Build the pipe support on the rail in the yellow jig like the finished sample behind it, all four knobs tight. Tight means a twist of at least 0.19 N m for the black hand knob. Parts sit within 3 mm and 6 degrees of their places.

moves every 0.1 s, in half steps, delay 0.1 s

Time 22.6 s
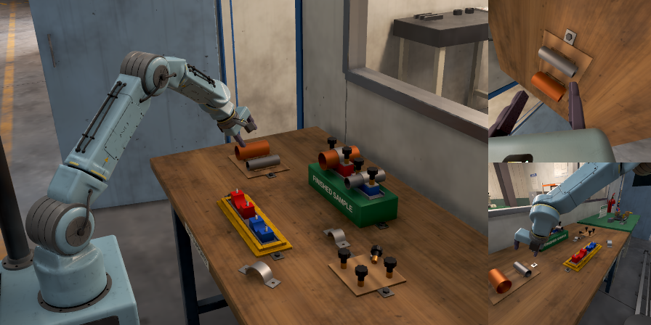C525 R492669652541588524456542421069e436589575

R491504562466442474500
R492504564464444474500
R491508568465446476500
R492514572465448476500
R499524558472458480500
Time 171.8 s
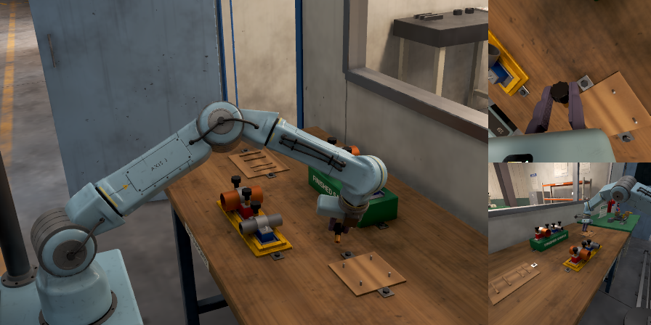C525 R549681537485588545598521492024e482608529

R411478540565474504500
R412476535568476501500
R410474534567480497500
R408476534567484495500e502478450
R408478534561488495500
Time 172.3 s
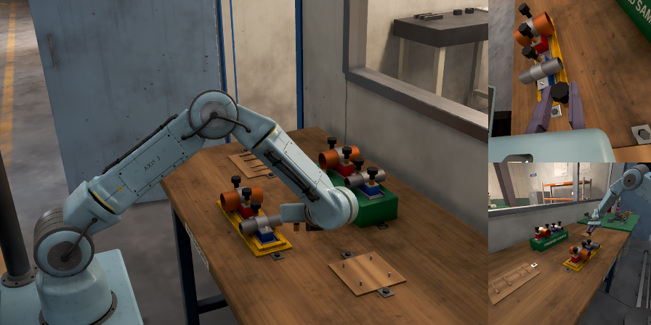C525 R524674547471548583596514525024e480595514

R411482531552490495500
R437496520534494497500
R468508510516496500500
R487510505508498500500
R494506502
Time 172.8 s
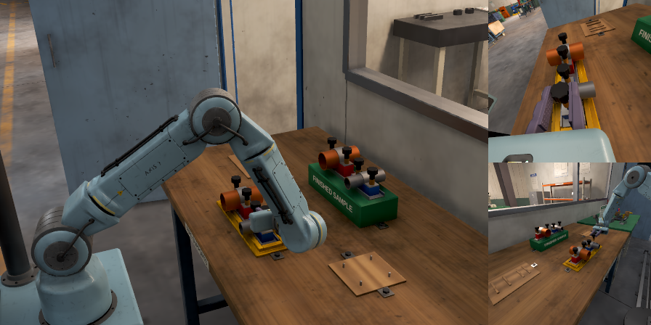C525 R507673553467520592594501534024e481594506

hold
hold
hold
R501502498501500498500
R503504497503500495500
R501506498
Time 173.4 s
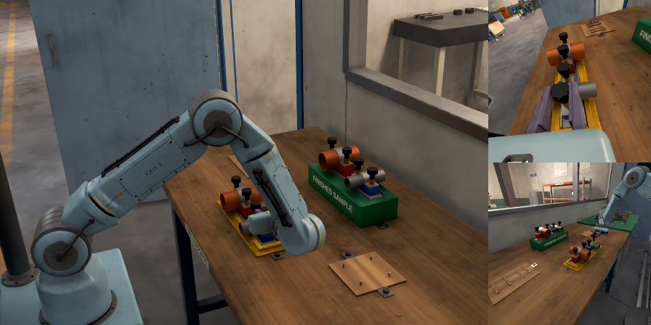C525 R507673553467518593594499534024e481595506

R500506500
R500508500
R500510500
R500508500
R500506500
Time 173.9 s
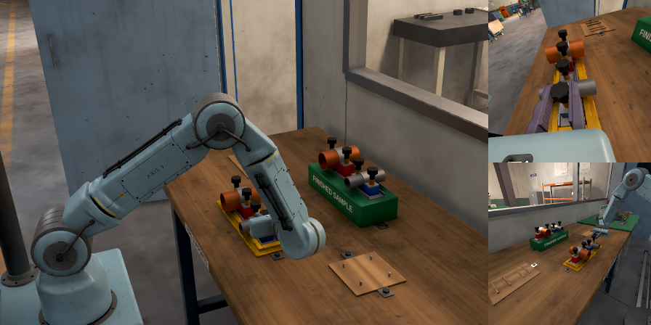C525 R507676553467518593594498534024e483596505

hold
hold
R500502500501500498515
hold
hold
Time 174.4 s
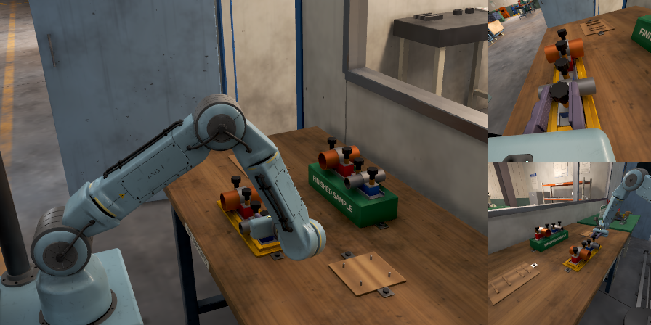C525 R507676553467518593594498533031e483597505

R498500499
R498500499496500499500
R502500499484500496500
R504502501468500490500
R504502501450498482500
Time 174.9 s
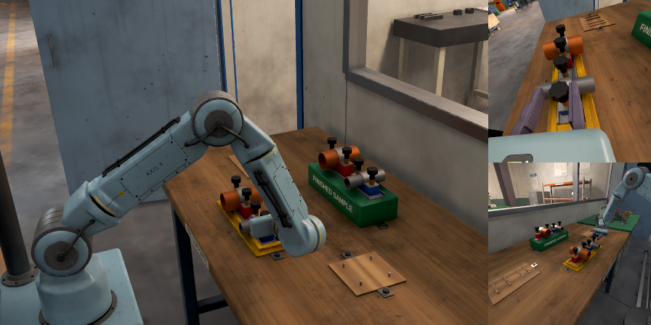C525 R507677553468526591594498534040e482595507

R502502499438500477500
R501502498434500476500
R501502496432500476500
R503502495432502476500
R503500495432502476500e417482588
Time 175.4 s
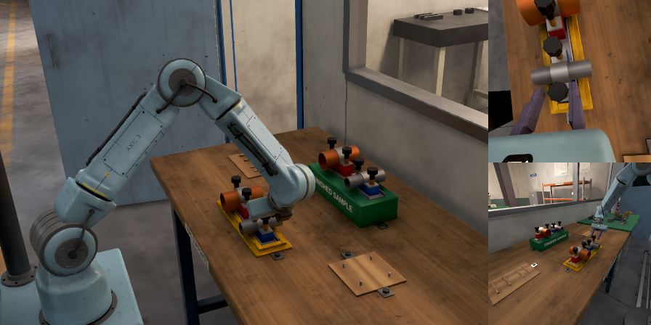C525 R508677552477573564594498535040e463581526

R503500495432500476500
R501500498434500476500
R501498498445500479500
R502498499459500486500
R503500497477502491500
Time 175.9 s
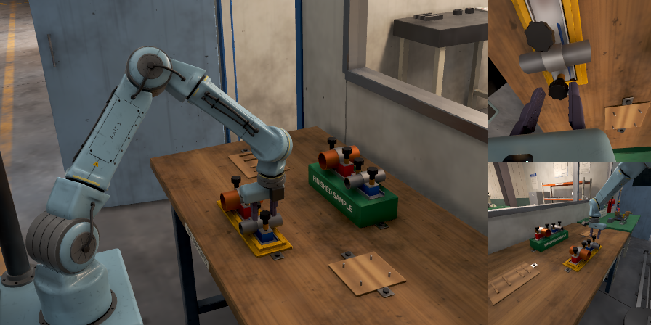C525 R508677551498600508593499535040e443581548

R499502498491500496500
hold
R500502500498500501500
hold
hold
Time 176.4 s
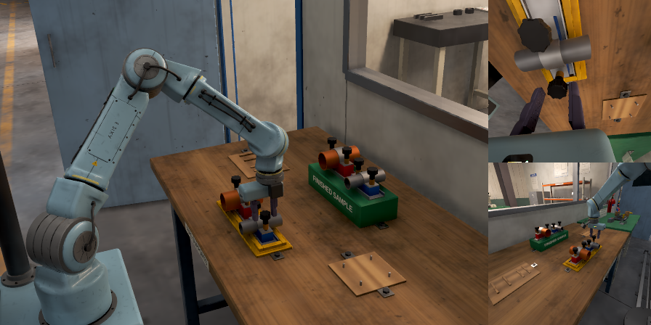C525 R509677551501600501594499535040e440583553

R497500505500474500497
R494502510500446500500
R491502513500420500500
R488502511500400500500
R488500509500392500500
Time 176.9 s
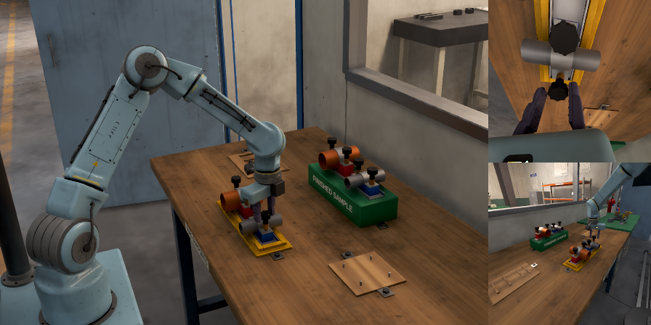C525 R507678553501600501567499574037e441580549

R485500506500392500500e507480465
R485500504498392501500
R484500500498390501500
R484500496500392500500
R486500493500392500500
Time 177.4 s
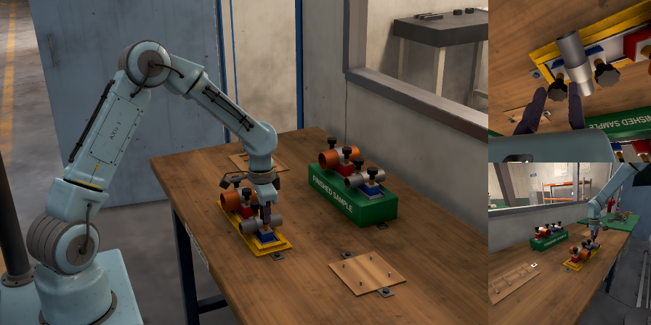C525 R504678554501600501480499598037e443574539

R487500491500392500500
R489500488500390500500
R492500486500392500500
R496500485500390500500
R498500486500392500500e514496467
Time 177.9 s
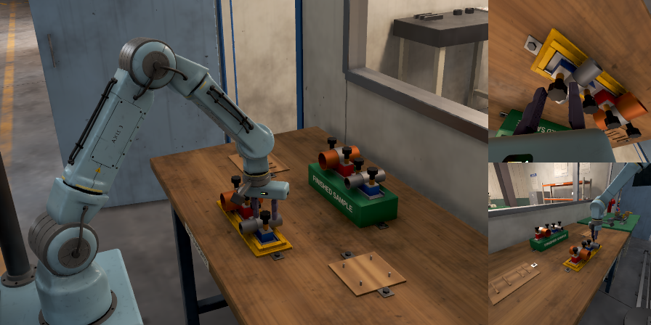C525 R500678551501600501405500532037e447570526

R500500485500394500500
R505500486500390500500
R511500485500392500500
R511500487500390500500
R512500491500390500500
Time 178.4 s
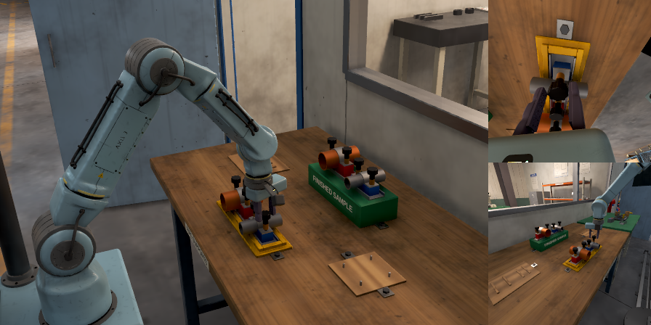C525 R501678547500600501424501435037e452569516

R513502495500394500500
R514502498500396500500
R513500503500412500500
R508500506500434500500
R503500505500466500500
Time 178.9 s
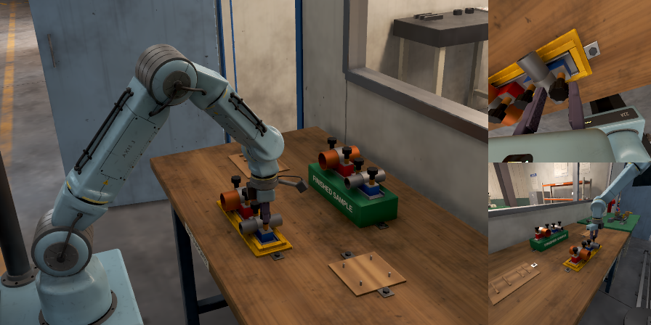C525 R505678546500600501517501402037e459572507

hold
R501500502500498500500
hold
hold
R496500501500528500481
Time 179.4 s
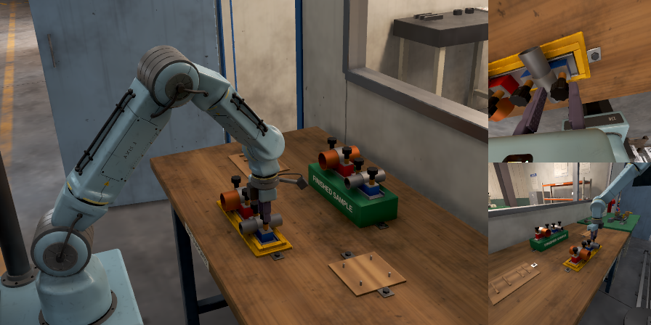C525 R505678547500600500527500404037e460572506

R494500502500558500500
R490500503500582500500
R488500503502602499500
R489500505502612499500
R489500507500614500491
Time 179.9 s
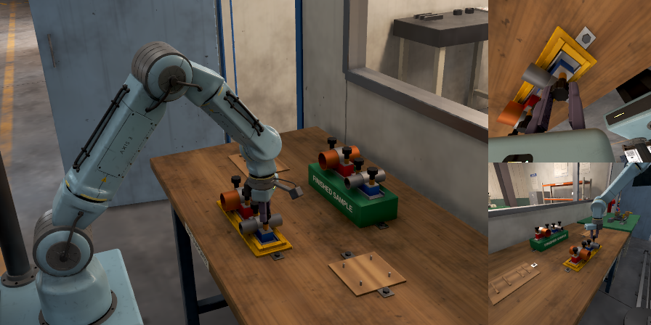C525 R503678547500600501459501409024e457571511

R490500509500616500500
R492500510502614499500
R495500512500614500500
R497500513500612500500e478502543
R501500512502612499500e479504545
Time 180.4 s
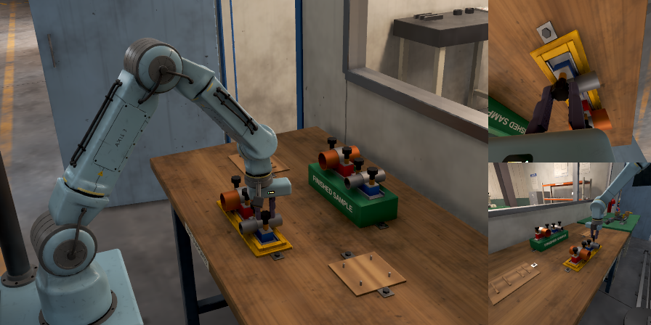C525 R501678550500600501401500483024e451570520

R503500512502612499500
R507500511500612500500
R508498508500614500500
R510498506500616500500
R511498503500614500500
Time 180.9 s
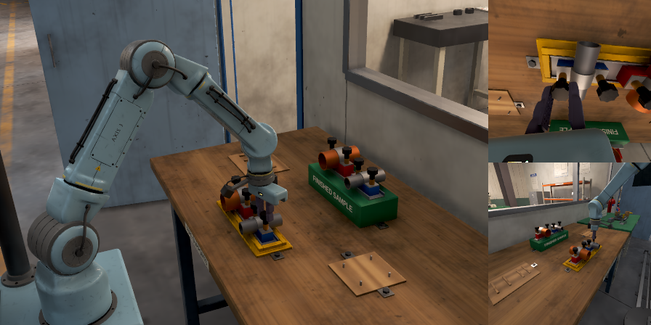C525 R503678553500600501447499585024e446572532

R511498501499614498500
R512498499499610498500
R512498497500612500500e485520545
R511498493500614500500e483522548
R508498492499614498500
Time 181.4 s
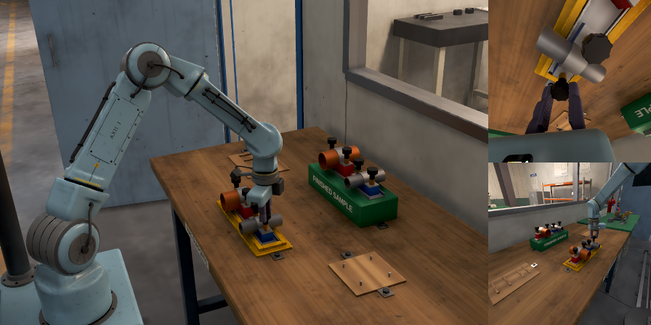C525 R506678553500600501550499587024e443576543

R508498490499612498500
R505498488500614500500
R503496487500612500500
R499496488499614498500
R496496486499614498500
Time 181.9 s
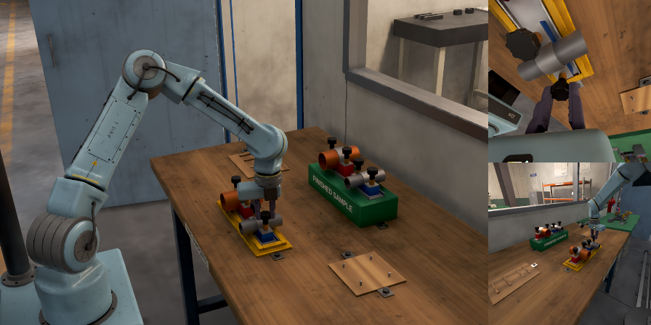C525 R508678550500600501600500508024e439584555

R495496489500614500500e480542549
R493496489500614500500
R490496492500614500500
R488496493499610498500
R489496497499610498500
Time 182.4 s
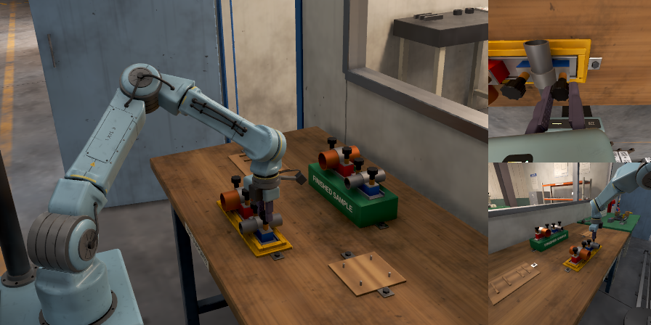C525 R506679547500600501544501410024e434595568

R487496499500612500500
R488496501500612500500
R486496504499610498500
R491496504501590498500e487556530
R493496504502568499500e493562529
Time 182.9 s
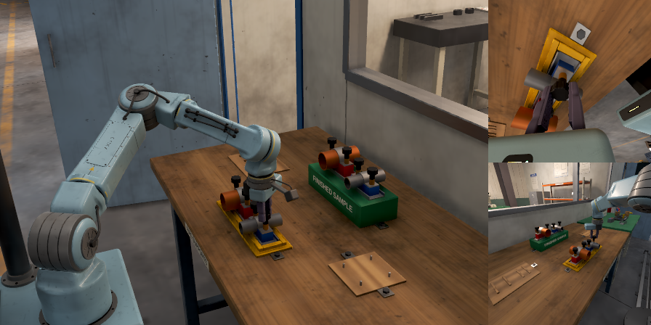C525 R503679547500600501445501417024e430611578

R497496503500536500500e497544519
R499496502500512500500
hold
hold
R499494496499472498513
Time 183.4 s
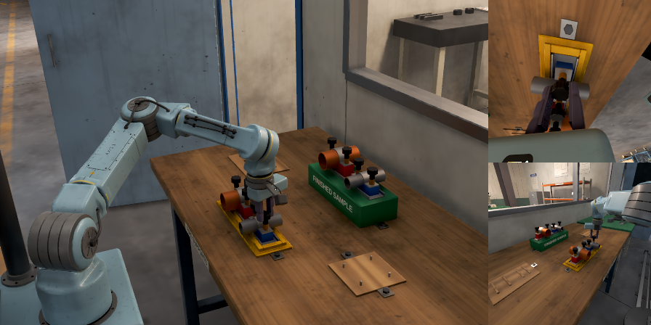C525 R502679548500600501426500432024e429620583

R500496494499442498500
R505496488500416500500
R511502487500398500500
R514500490500386500500
R516500498498386501500
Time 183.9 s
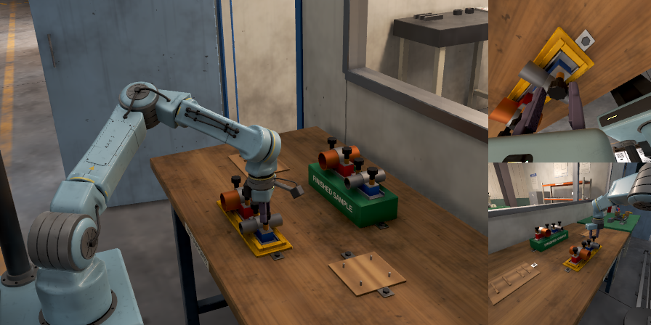C525 R504678546500600501487501401037e430609578

R517500504498386501500
R516500506500388500500
R515500511500390500500e519456460
R512500513498390501500e517462461
R508500516498386501500e514460459
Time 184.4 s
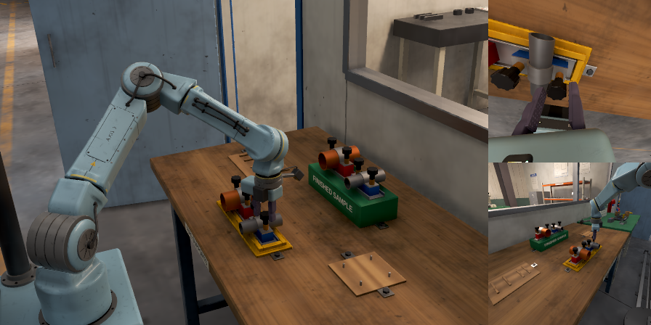C525 R508678547501600500581500442037e435594566

R504498515501388502500e516462457
R500500516501388502500e514464457
R498500517500390500500e512466460
R494500516500388500500e510468460
R491500513500388500500
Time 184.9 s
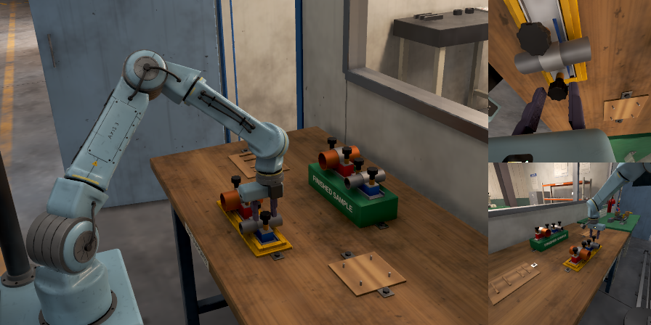C525 R509678552500600501594499534037e439584555

R488500511498390501500
R486500510498390501500
R483500506500388500500
R482500503500386500500
R483500498500388500500
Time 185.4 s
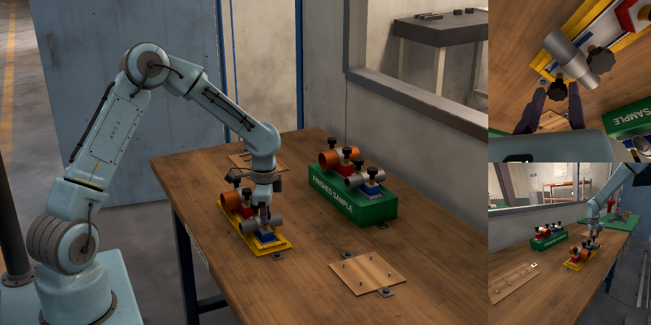C525 R505678555501600501504499600037e442576543

R484500494500390500500e509482463
R485500489500386500500
R485500489498388501500
R491500488500388500500
R494500485500388500500
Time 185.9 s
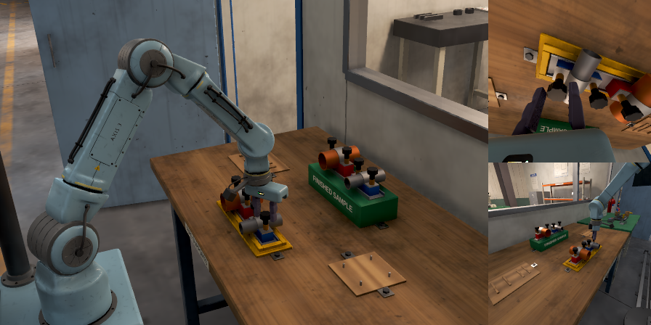C525 R501678552500600501414500551037e445571531

R497502482500388500500
R500502484500388500500
R504500484500390500500
R509498487500392500500e518500466
R510500491500410500500
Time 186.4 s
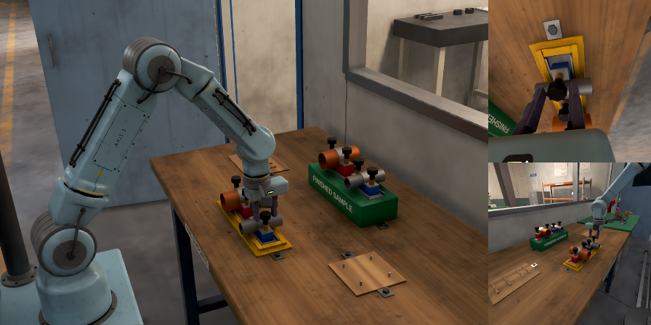C525 R501678548500600501414501449037e451569519

R509500496500434500500
R506500498500464500500
hold
hold
hold
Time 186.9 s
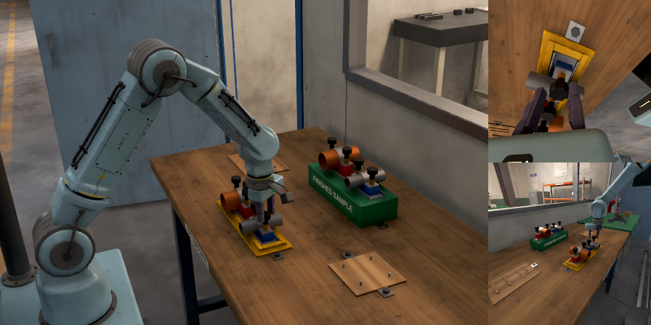C525 R502678547500600501442501419037e454570515

R499500502500526500480
R498500507500556500500
R496500509500584500500
R496500509500602500500
R497500511500612500500
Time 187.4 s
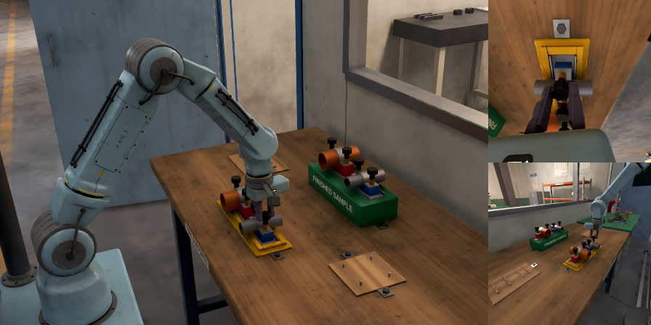C525 R502678549500600501411501455025e452570518

R499500511500614500500e478504543
R501500510500614500500e479506545
R503500510500612500500e480506542
R504498509500612500500
R506498507500614500500
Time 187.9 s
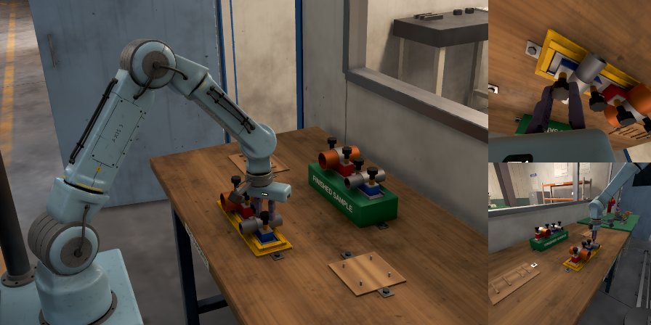C525 R502678552500600501418500557024e447571530

R509498504500612500500
R509498504500612500500
R511498501500612500500
R510498499500610500500e483520546
R509498496500614500500e481524548
